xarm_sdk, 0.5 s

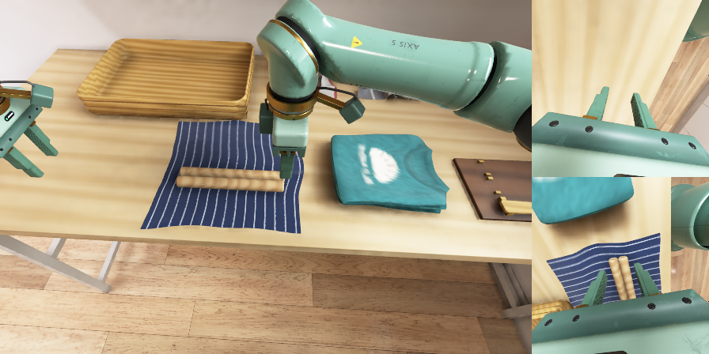R 495 -18 873, 0 -1 -100, -100 1 0, 49. L 477 431 865, -1 2 -100, -100 0 1, 40. Base. Head 3 54. Camera 195 4 1236, 58 3 -81, 5 -100 0
right.set_servo_cartesian([494.8, -17.5, 872.9, -179.9, -0.3, -90.5])
right.set_gripper_position(375)
left.set_servo_cartesian([476.6, 431.0, 865.0, 179.5, 1.3, -90.0])
left.set_gripper_position(309)
base.move(0.0, 0.0, 0.0)
head.move(2.9, 54.4)

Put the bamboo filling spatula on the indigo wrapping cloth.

right.set_servo_cartesian([487.4, -120.8, 872.0, -180.4, -0.4, -90.5])
right.set_gripper_position(344)
left.set_servo_cartesian([476.5, 430.9, 865.1, 179.5, 1.4, -90.0])
base.move(0.0, 0.2, 0.0)
